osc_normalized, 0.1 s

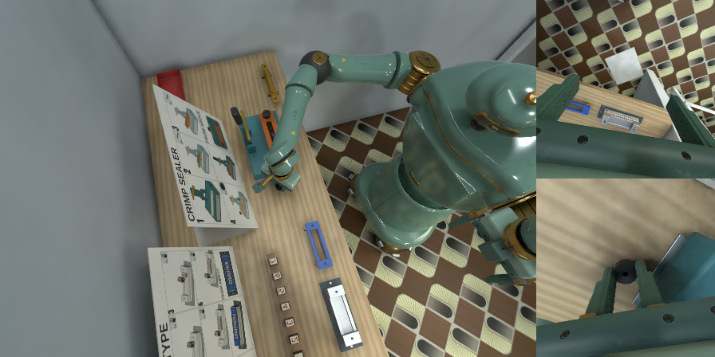R 650 -133 21, 0 0 -100, 53 -85 0, 26. L 381 239 278, 0 0 -100, 0 100 0, 110. Base. Camera 794 150 876, -13 -35 -93, -92 38 -2

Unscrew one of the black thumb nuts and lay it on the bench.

[0.000, 0.000, 0.000, 0.000, 0.000, 0.000, 1.00, 0.000, 0.000, 0.000, 0.000, 0.000, 0.000, -1.00, 0.000, 0.000, 0.000]
